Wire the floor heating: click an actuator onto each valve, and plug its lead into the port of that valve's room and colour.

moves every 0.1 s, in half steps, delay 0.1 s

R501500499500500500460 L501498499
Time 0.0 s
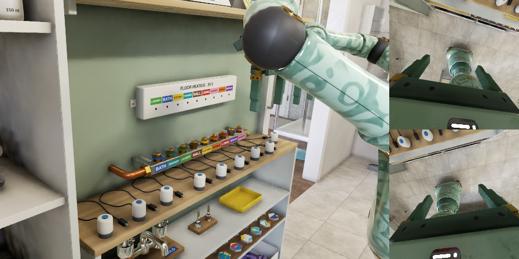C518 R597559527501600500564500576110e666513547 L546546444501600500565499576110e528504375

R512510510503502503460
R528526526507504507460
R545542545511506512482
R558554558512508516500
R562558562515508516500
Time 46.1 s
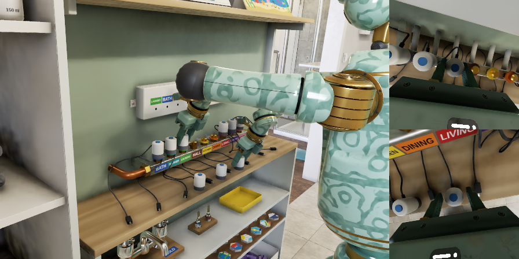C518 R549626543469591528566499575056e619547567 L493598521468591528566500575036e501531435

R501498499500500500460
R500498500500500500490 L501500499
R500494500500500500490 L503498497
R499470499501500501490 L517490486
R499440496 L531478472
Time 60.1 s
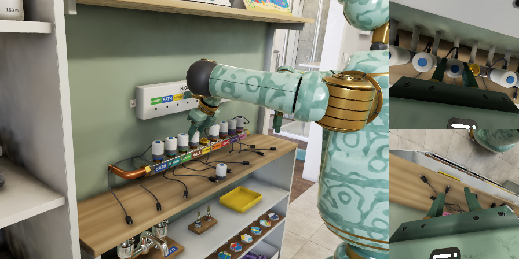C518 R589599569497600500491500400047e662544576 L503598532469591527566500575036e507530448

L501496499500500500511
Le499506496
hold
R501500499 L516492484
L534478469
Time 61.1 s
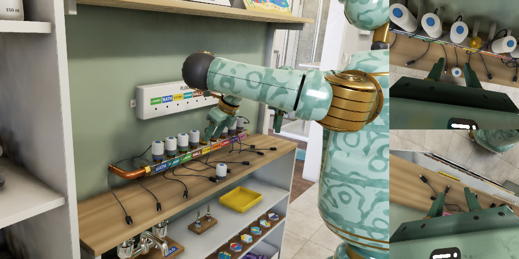C518 R589599568497600500491500400047e662544576 L521595518469591528566500575047e504525442

L571574483499500501500
L548572494
L518560504e508546514
L500538506
L499516501
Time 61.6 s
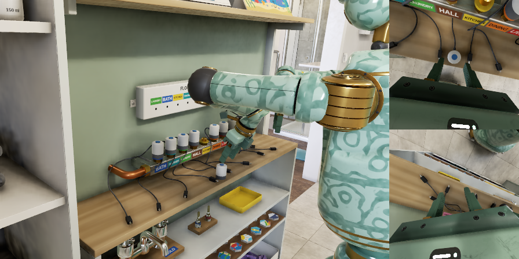C518 R589599569497600500491500400047e662544576 L533613517468591527566501575047e508537449

L500502500
hold
hold
L494516503501500499509
L490530507
L487538510
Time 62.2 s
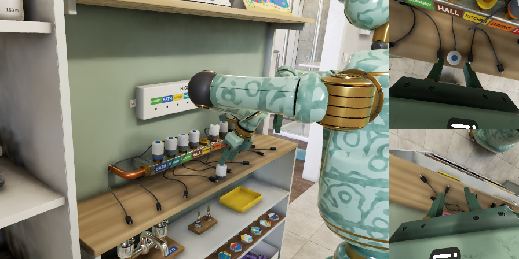C518 R589599568497600500491500400047e662544576 L532616517469591528566500575056e508540449

L487536513
L489534511
L491528508
L494516503
hold
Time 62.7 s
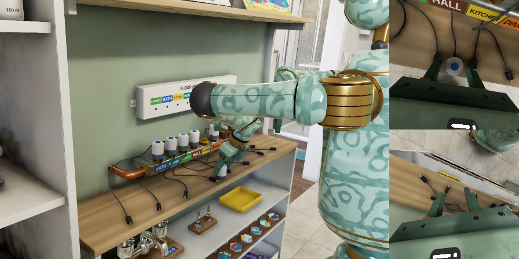C518 R589599569497600500491500400047e662544576 L529625520469591528566500575056e509545450

hold
hold
L500500500500502500460
L500500500500502500460
L501498499500500500461
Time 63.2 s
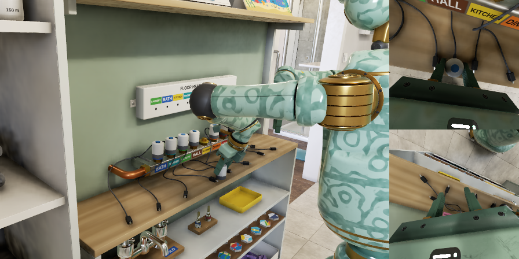C518 R589599569497600500491500400047e662544576 L529625520469591528566500575036e509545450

hold
L500484500
L501456501
L501426504
L504404510
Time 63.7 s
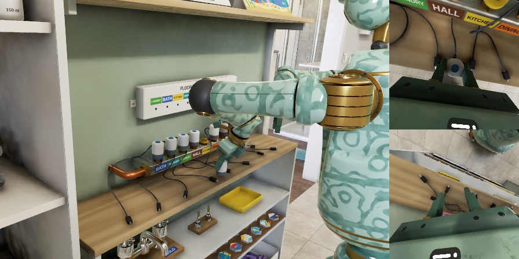C518 R589599569497600500491500400047e662544576 L529619520469591528566500575036e508542450

L501398521
L496400535e507446510
L486416548
L469440556
L455466556
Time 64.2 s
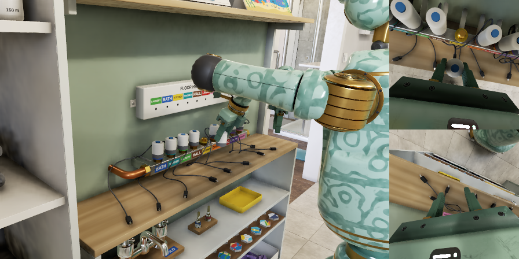C518 R589599569497600500491500400047e662544576 L527595529469591527566500575036e509528452

L447484555
L449496548
L455500539
L469502525
L484500513
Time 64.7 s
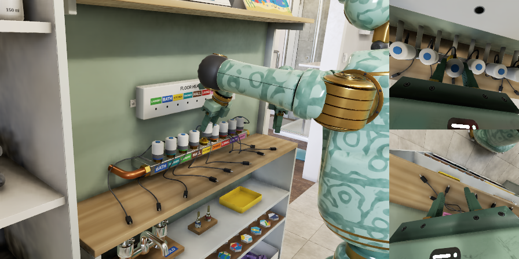C518 R589599569497600500491500400047e662544576 L514592542469591527566500575036e514528457

hold
hold
hold
L499500499
hold
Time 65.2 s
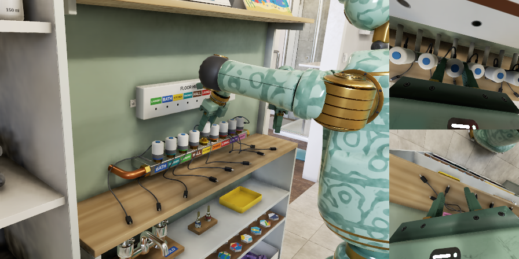C518 R589599569497600500491500400047e662544576 L513592543469591528566500575036e514528458

hold
hold
L501510499
L503522497
L501528499
L501526499
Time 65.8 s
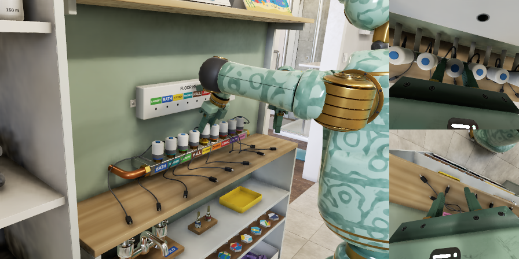C518 R589599569497600500491500400047e662544576 L513596543469591528566500575036e514531459

L500524500
L500520500499500499500
L500528500
L499530501
L499530501
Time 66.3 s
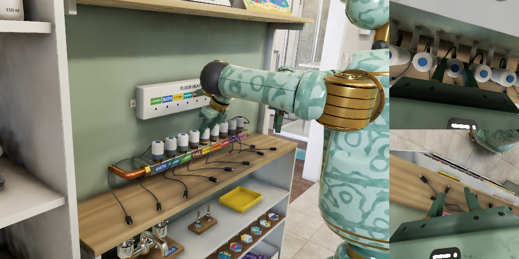C518 R589598568497600500491500400047e662544576 L513598543469591528566500575036e515532459

hold
hold
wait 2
R496500507
hold
hold
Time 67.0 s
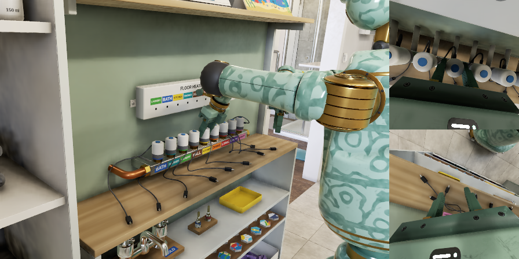C518 R589598569497600500491500400047e662544576 L513598543469591528566500575036e515532459

L500528500
L500514500499500499500
L500498500
R499500501 L501496499
L501494499500500500500
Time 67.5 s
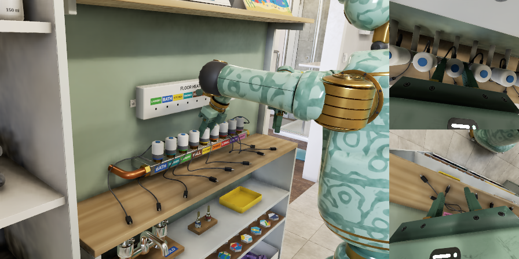C518 R589599569497600500491500400047e662544576 L513598543469591528566500575036e514532459

hold
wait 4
R503500494
hold
R503498497
hold
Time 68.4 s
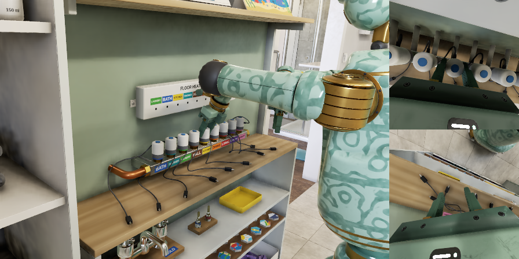C518 R589599569497600500491500400047e662544576 L513598543469591528566500575036e514532459

hold
R501500499500500500480 L501496499500500500511
hold
hold
hold
R499500499 L503498497
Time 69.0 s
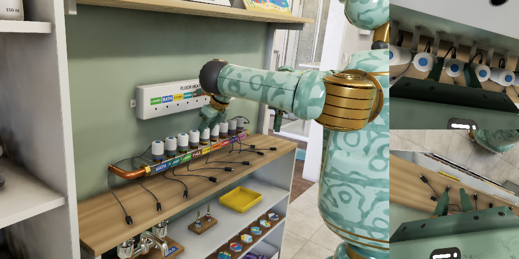C518 R589599569497600500491500400027e662544576 L513598543469591528566500575047e514531459

R492500491 L520486483e490494487
R480502483500500503500 L538476465
R469506474501502504500 L555474445499496499500
R461508469501504504500 L561478431497486497500
R455508466500504506500 L544488425496460493500
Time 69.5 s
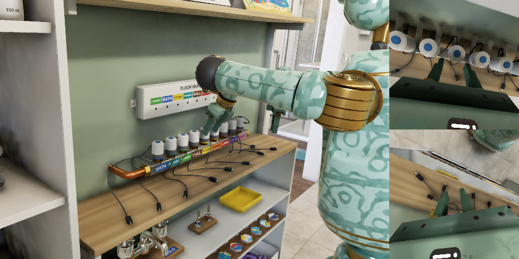C518 R585600566495600500491500400027e659545576 L520593536469591527565500576047e512528455

R452508466501504507500 L516496425493434487500
R452510466501502507500 L495504432492420483500
R451510464501502507500 L483506441493416482500
R452512463501504507500 L478506443496416482500e485524482
R453512464501504507500 L476506445499416482500e479526470
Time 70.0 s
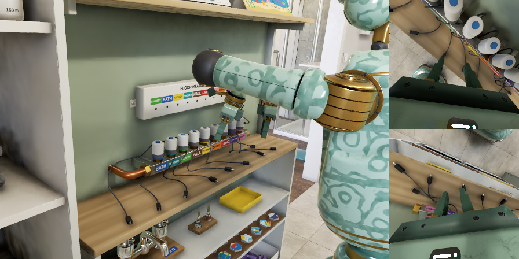C518 R572602556490600501488500401027e647549575 L524592518470595505514499599047e509525452

R453514464500504506500 L476506445503418483500e475526460
R453516464500502506500 L476506448506418483500
R453518464501502507500 L476506448507418484500
R453518464501504507500 L476506448510418487500
R455520466501504507500 L478506446513420487500
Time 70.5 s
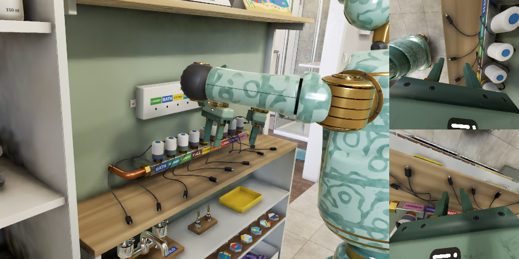C518 R558607546484599503484500401027e633555571 L517594503491599491434500575047e501534436

R455522466501502507500 L478504446516420490500
R456524467501502507500 L476504448516418493500
R458526469500504506500 L478506449516418496500
R462524470501504504500e463508480 L478506449517418497500
R466520474501502504500e469504483 L476506448517418500500
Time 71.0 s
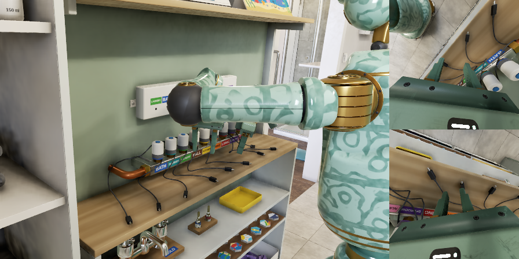C518 R547613539480598504482500402027e624560566 L511595490500600502401500517047e497541418

R475512480501502504500e479502487 L476506448517418503500e505532419
R484510487e486500491 L479506448517418506500e510528425
R493504493500500503500e493494499 L479504448516418507500e512520432
R496500496e496490501 L478504449513422510500
L482504459508436509500
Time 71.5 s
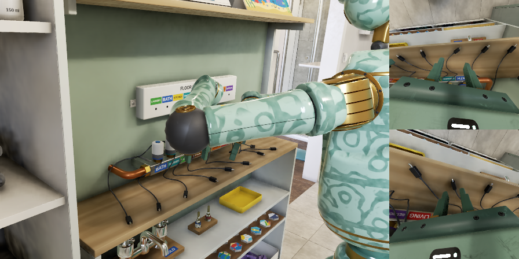C518 R541617534477597505480500402027e618560563 L504597476490598515418500443047e498549396

R500500500 L487502473507454507500
L494502486504474504500
hold
hold
hold
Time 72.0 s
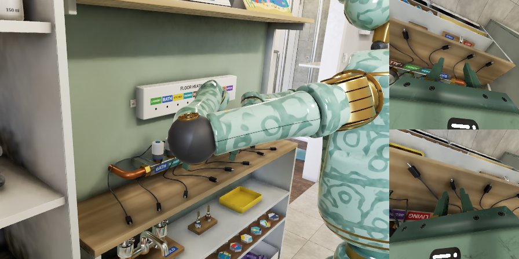C518 R541617534477597505480500402027e618559563 L501598470479597515444501417047e500550390

hold
hold
R501498501
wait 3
R494516500500498500500
R490534501
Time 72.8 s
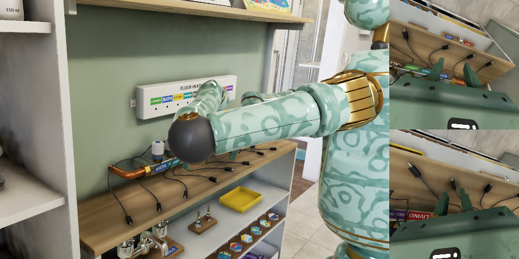C518 R541617534477597505480500402027e618559563 L501598470479597515443500418047e500550390

R490542501501498501500
R492540503501498501500
R493534501
R497528500
R500516500
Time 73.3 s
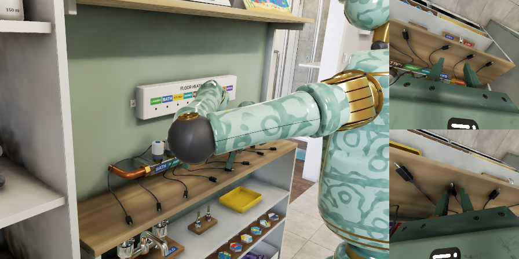C518 R538628535476597505482501402027e617565560 L501598470479597515443500418047e500550390

R500504500
hold
hold
R500498500500500500489
hold
hold
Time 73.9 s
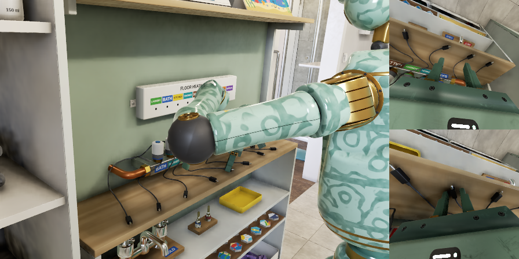C518 R538629535476597505482501402016e617565559 L501598470479597515443500418047e500550390

R501500499
R501500499500490500500
R501498499500474500500
R500498500500456497500
R500498500501440493500
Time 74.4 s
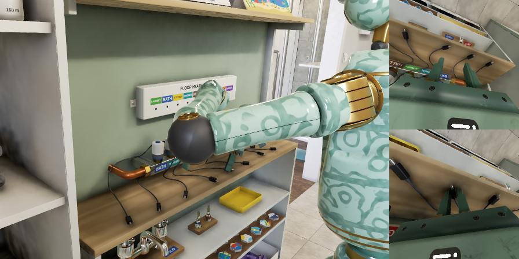C518 R538629535477597501500501400016e617564560 L501598470479597515443500418047e500550390

R500498497503436483500
R501500499509438472500
R500498497514440466500
R503498497516440468497
R503498497520440469500
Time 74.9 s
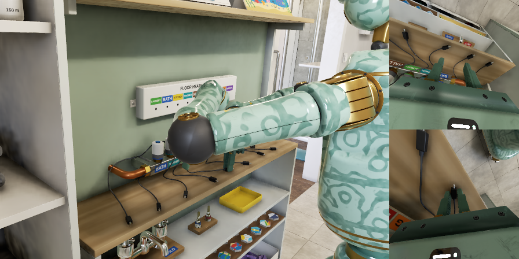C518 R538629535499600500550501414016e607556556 L501598470479597515443500418047e500550390

R501498499527442470500
R501498499531444472500
R501498499534442475500
R503500500530440482500
R503500500521438490503
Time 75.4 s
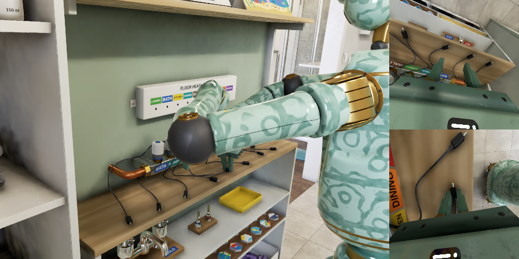C518 R538629535516594531588500453013e591548542 L501598470479597515443500418047e500550390

R501502499513442496500e501490507
R501502499506454497500
R501502499501470499497
hold
hold
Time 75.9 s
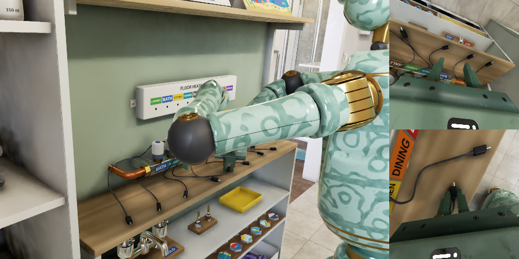C518 R538630535504590543600499493013e591545542 L501598470479597515443500418047e500550390

hold
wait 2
R503500500499500501493
R503500500499500501493
R500500500500502500494
R500500500500502500495
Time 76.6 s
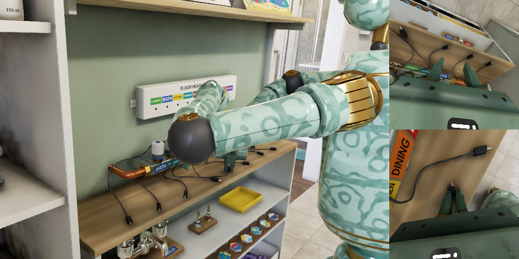C518 R539630535503590543600500493011e591545543 L501598470479597515443500418047e500550390

R500486494500494500495
R500460489500482500500
R496432482500472500500
R490414473500466500500
R483404469500462500500
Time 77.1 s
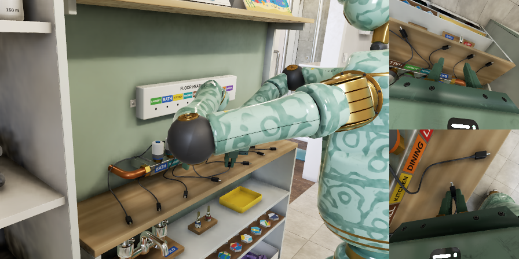C518 R538619532497590543600500508011e592534545 L501598470479597515443500418047e500550390

R476404465501462499500
R472406463501464499500
R469408463500464500500e501448490
R466408463500464500500
R466408466500464500500
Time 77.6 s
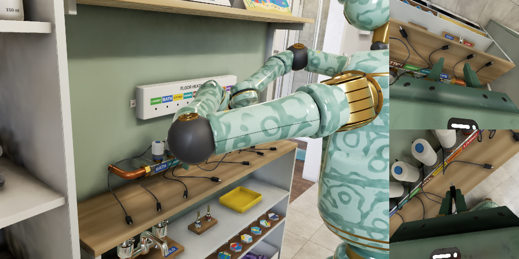C518 R531597523484590540592499538011e592520544 L501598470479597515443500418047e500550390

R461408466500464500500
R451412470500464500500
R438424483500468500500
R424440500500472500500
R415460514500478500500
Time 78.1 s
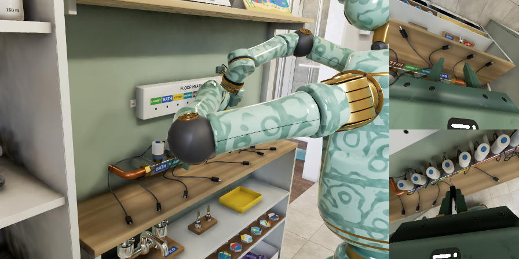C518 R516572516472590532574499568011e590508536 L501598470479597515443500418047e500550390

R414476527500484503500
R426488534500490503500
R445498535
R467502527
R486502514
